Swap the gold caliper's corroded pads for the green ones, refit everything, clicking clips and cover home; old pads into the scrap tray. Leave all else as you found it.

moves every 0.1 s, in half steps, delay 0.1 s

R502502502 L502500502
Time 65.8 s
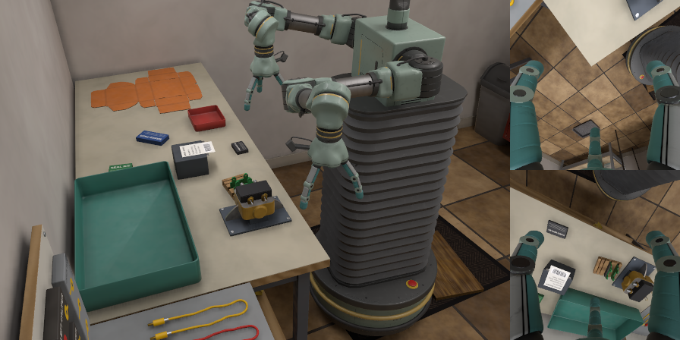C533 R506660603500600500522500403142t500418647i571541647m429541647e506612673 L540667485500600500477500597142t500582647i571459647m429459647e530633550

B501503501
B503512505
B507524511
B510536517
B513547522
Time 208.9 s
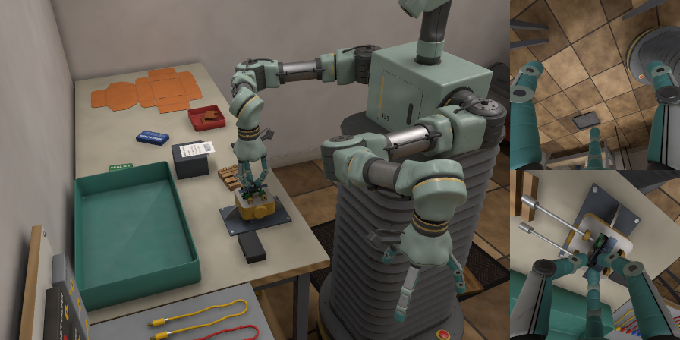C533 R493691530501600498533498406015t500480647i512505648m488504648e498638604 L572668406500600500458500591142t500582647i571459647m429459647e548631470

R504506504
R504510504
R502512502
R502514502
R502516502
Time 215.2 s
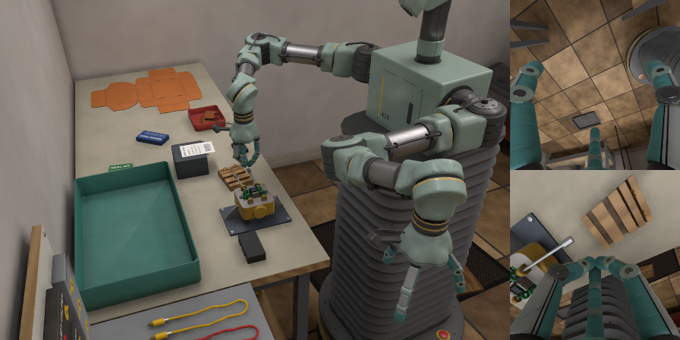C533 R489698565501600500567500574000t500493648i507504648m493504648e505629636 L572668406500600500458500591142t500582647i571459647m429459647e548631469

R505512489500500502500t500506497i493496496m507496496
R508506483t500505498
R508502485
R505500489m506496497
R503498490t500518489i477486483m521486484
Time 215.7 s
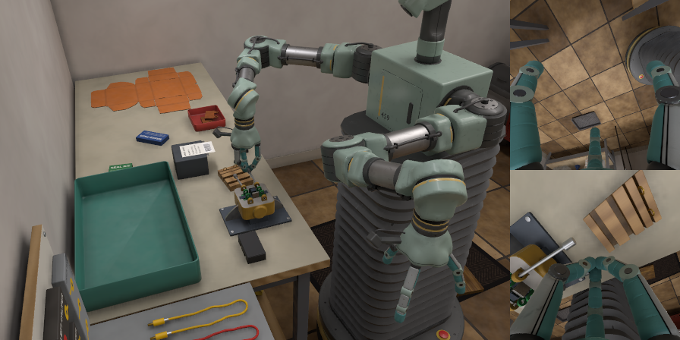C533 R489700563500600500568500574000t500494647i507504648m494505647e504630634 L572668406500600500458500591142t500582647i571459647m429459647e548631469

R503498490t500530478i463478463m535478464
R503496490t500538466i456474443m542474445
R503496492
R501496492
R503498490t500535468i456474444
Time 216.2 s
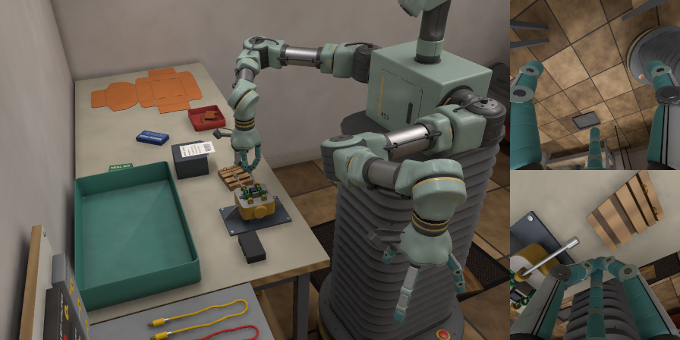C533 R489700561500600500568500574000t500497645i506504647m497505646e503630633 L572668406500600500458500591142t500582647i571459647m429459647e548631469

R506498485
R511498477
R511498471
R514498463
R517498456
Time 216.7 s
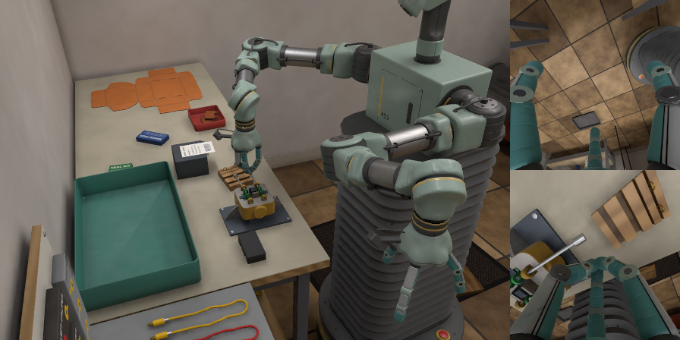C533 R490700558500600500568500574000t500497645i506504647m497506646e502630629 L572668406500600500458500591142t500582647i571459647m429459647e548631469

R520498450
R520498448
R520498448
R518498448
R518498454
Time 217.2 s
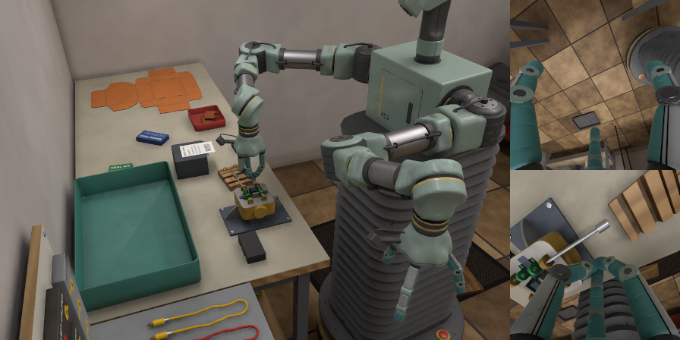C533 R493699549500600500568500574000t500497645i506504647m497506646e500630620 L572668406500600500458500591142t500582647i571459647m429459647e548631469

R517498460
R513498473
hold
hold
hold
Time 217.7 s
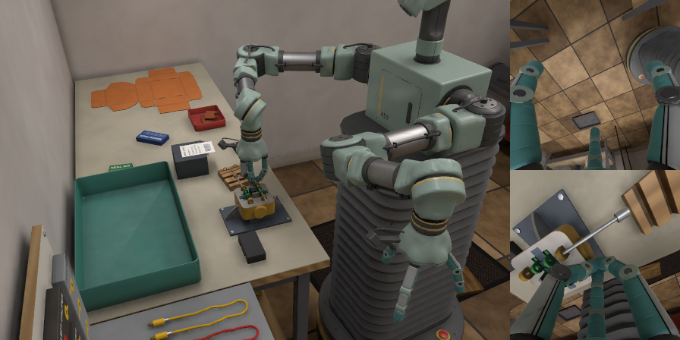C533 R494699544500600500568500573000t500498645i506504647m497506646e499630616 L571668406500600500458500591142t500582647i571459647m429459647e548631469

hold
R504496502m540472447
R500490516t500529475i460476454m536475456
R494476530t500512490i477486480m519485482
R487462539t500493500i500499497m497498498
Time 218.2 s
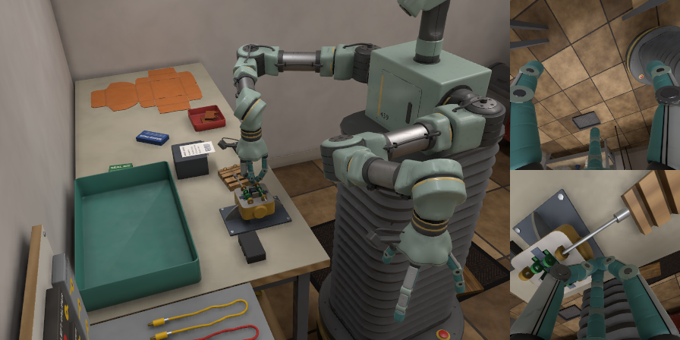C533 R494699545500600500568500574000t500497645i506504647m497506646e499630618 L572668405500600500458500591142t500582647i571459647m429459647e548631469

R466464550t500490501i506504499m491502500
R445478556
R433494552
R436504545t500498501
R450508532
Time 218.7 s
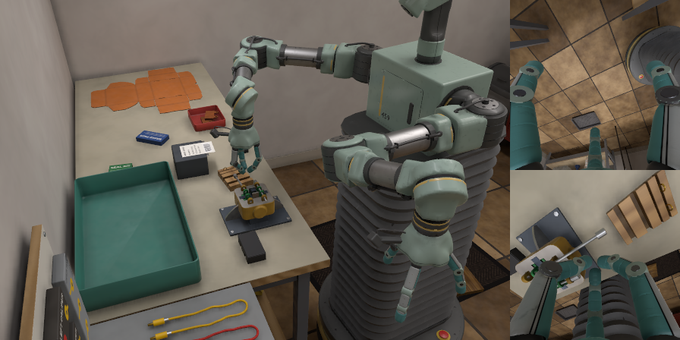C533 R485694554500600500567500574011t500486646i512507646m488507646e501627626 L572668406500600500458500591142t500582647i571459647m429459647e548631470

R465506524
R480504514
hold
hold
hold
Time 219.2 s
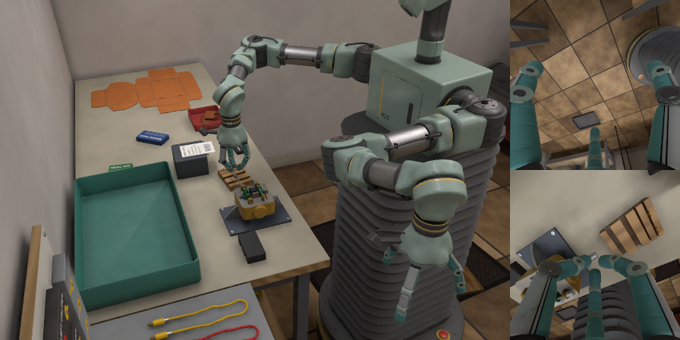C533 R479694557500600500567500574013t500486647i512507646m488507646e502627628 L572668406500600500458500591142t500582647i571459647m429459647e548631469

hold
R498510518t500505500i497498500m503498500
R492518531i496498500m504498500
R492532537t500505500i496498500m504498500
R492538533t500505500i496497500m504498500
R498538520t500505500i496497500m504498500
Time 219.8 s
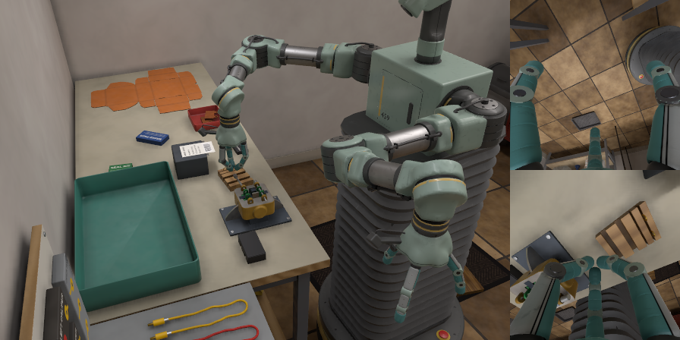C533 R478698561500600500567500574004t500491647i509505646m491505646e503629631 L572668406500600500458500591142t500582647i571459647m429459647e548631469

R499532508t500504500i496497500m504498500
R504522496t500502499i498499499m502499499
R506514487t500506497i494496497m506496497
R508506483
R508502485
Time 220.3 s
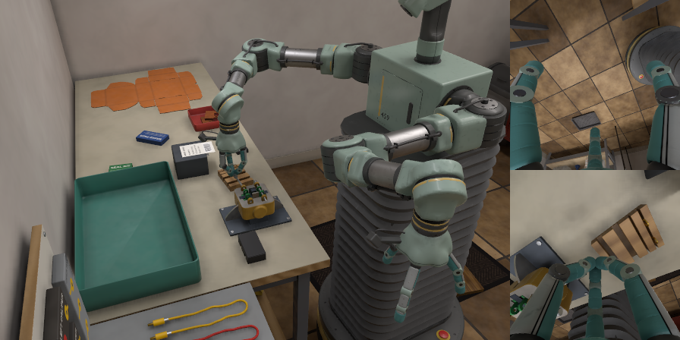C533 R478703561500600500567500574000t500493647i507504647m493504647e502631630 L572668406500600500458500591142t500582647i571459647m429459647e548631469

R507494489
R505488493t500512494i486492491m513491492
R505482493500498500500t500526482i469482472m530481473
R505480491t500537468i458475450m540475451
R507482491t500537466i458474446m541474447
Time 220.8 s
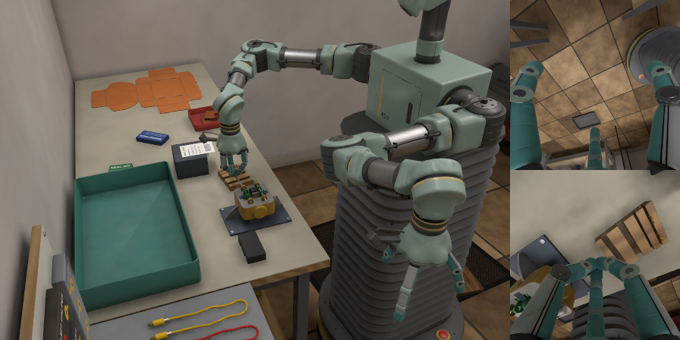C533 R478702560500600500568500574000t500496646i506505647m496506647e502630628 L572668406500600500458500591142t500582647i571459647m429459647e548631469

R507484491
R507490489
R508494485t500535468
R509498479
R511498475
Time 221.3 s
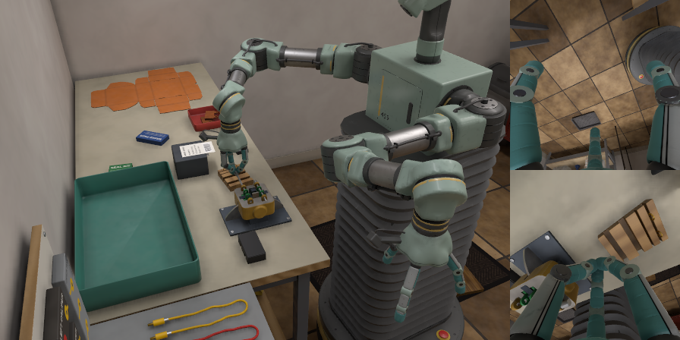C533 R479699558500600500567500574000t500497645i506504647m497506646e501629627 L572668406500600500458500591142t500582647i571459647m429459647e548631469

R514498465
R517498458
R520498450
R521498444
R521498442
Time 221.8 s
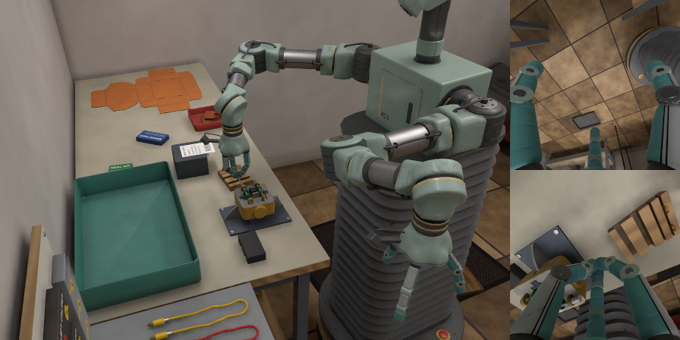C533 R481699551500600501567500574000t500497645i506504647m497506646e500630620 L572668406500600500458500591142t500582647i571459647m429459647e548631469

R521498442
R520498448
R519498456
R516498470
hold
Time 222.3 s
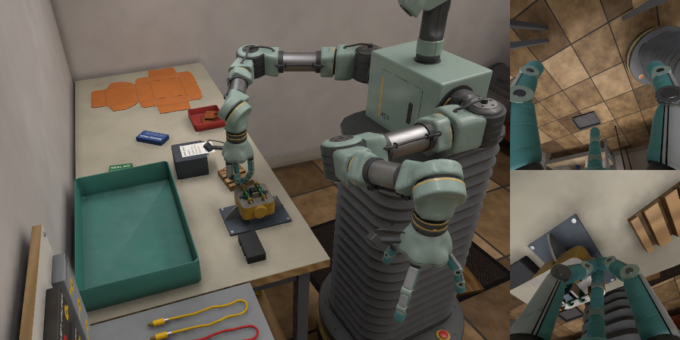C533 R484699541500600501567500574000t500498645i506504647m497507646e498630612 L572668406500600500458500591142t500582647i571459647m429459647e548631469

R510498487
hold
hold
hold
R504494502t500529474i462477455m535475457
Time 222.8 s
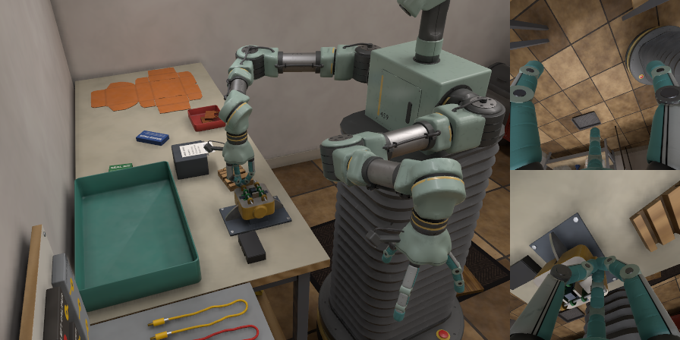C533 R484699541500600501568500573000t500498645i506504647m497507646e498630612 L572668406500600500458500591142t500582647i571459647m429459647e548631469

R500488518498500500500t500504493i484490484m513489485
R496472532498504500500t500470502i518509499m479508500
R491458543498514500500t500458503i535521501m461519502
R489460561500546500500t500463503
R487474571500580500500t500478500i524514501
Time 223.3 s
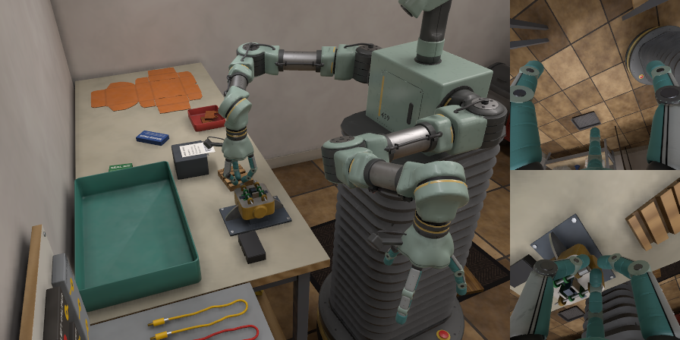C533 R483695544500600500570500571048t500466647i526515647m474516647e499627618 L572668405500600500458500591142t500582647i571459647m429459647e548631469

R489488577500610500500t500491499
R491498575500622500500
R491502573500626500500
R493504572500626500500m499501500
R491504573500626500500
